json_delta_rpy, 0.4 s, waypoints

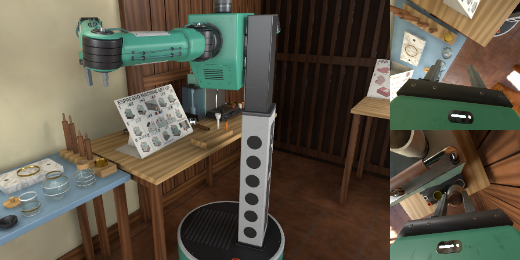R 294 -741 278, 16 21 -96, 81 -58 0, 35. L 454 359 389, 1 0 -100, -100 -1 -1, 64. Base. Camera -339 1318 628, 35 -87 -35, -93 -37 -2

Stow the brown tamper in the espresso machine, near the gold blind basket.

{"right": {"position": {"x": 14.7, "y": -4.3, "z": -124.2}, "rotation": {"roll": -0.1, "pitch": 0.0, "yaw": 0.0}, "grip": 0.00}, "left": {"position": {"x": 0.0, "y": 0.0, "z": -0.3}}}
